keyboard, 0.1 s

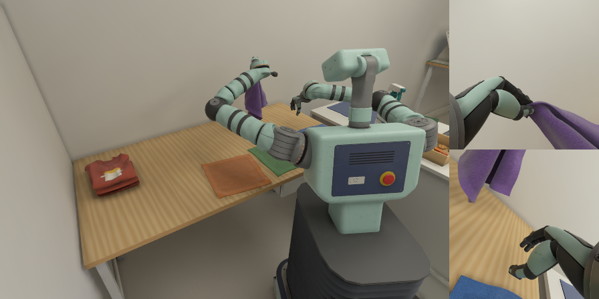R 360 621 1307, -3 99 14, -24 -14 96, 40, tips 13 13 104, 18 66 105, 4 66 105. L 133 396 1334, -9 71 70, 9 71 -70, 0, tips 14 -31 105, 19 -43 106, 6 -43 104. Base. Camera 1523, -2 55 84, 100 4 0

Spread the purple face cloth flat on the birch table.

-
